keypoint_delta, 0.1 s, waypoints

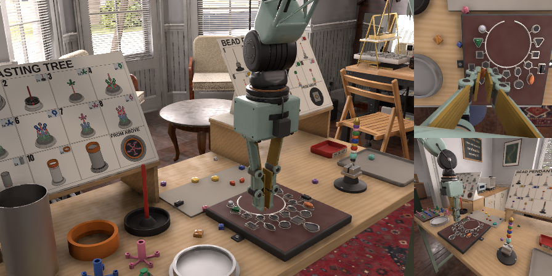R 119 475 895, -1 100 1, 85 0 52, 11. Base. Camera 559, -1 34 94, 100 2 0

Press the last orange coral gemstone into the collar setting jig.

R511515482509499496498499496 B500500500
